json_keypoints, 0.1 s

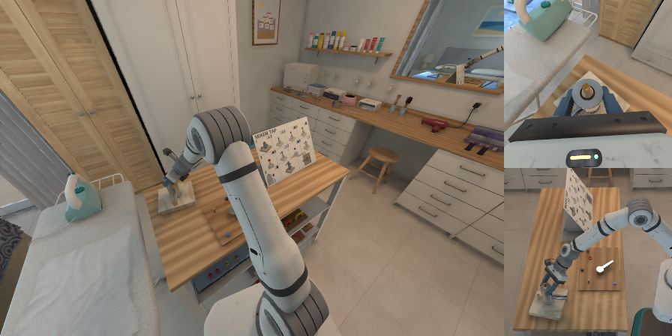R 678 281 136, 42 56 -71, 80 -61 -1, 50. Base. Camera 0 119 683, 72 -27 -63, -35 -94 0
{"arm": {"points": [627.5, 213.6, 221.6, 650.2, 302.4, 136.5, 706.2, 259.8, 136.1]}, "base": [0.0, 0.0, 0.000]}

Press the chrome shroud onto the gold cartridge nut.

{"arm": {"points": [628.7, 214.1, 220.4, 654.3, 299.5, 134.5, 702.6, 262.8, 133.8]}, "base": [-0.1, 0.0, 0.000]}
